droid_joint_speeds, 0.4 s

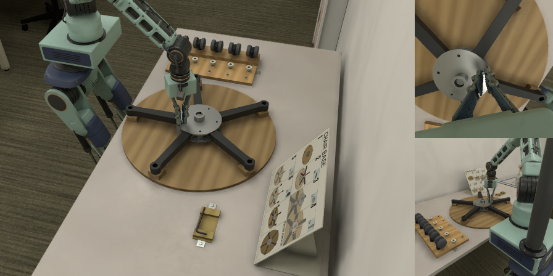R joints 54 46 37 100 -38 47 -122, 483 -233 79, 0 0 -100, -84 -54 0, 7. Torso joints 388. Base. Camera 848 -1335 1116, -17 69 -70, 97 25 1

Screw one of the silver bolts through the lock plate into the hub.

[-0.15, -0.08, -0.23, 0.01, 0.24, -0.10, 0.84, 1.00, 0.000, 0.000, 0.000, 0.000]
